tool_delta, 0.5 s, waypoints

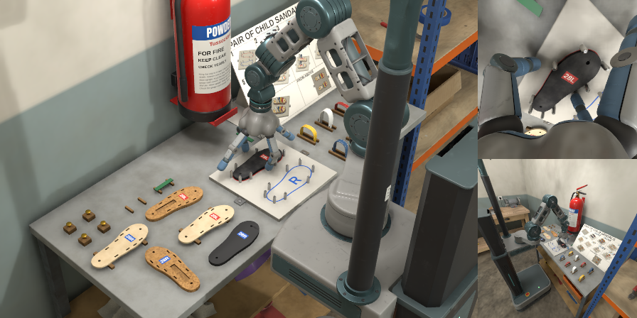R 53 1231 1517, -4 100 -5, 61 -1 -79, 81, tips 0 -50 157, 124 0 139, 0 51 158, -123 0 139. Base. Camera 1263, 0 63 77, 100 0 0

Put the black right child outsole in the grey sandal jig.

R486511473501500517485t500507499i500500499m500490499r500500500
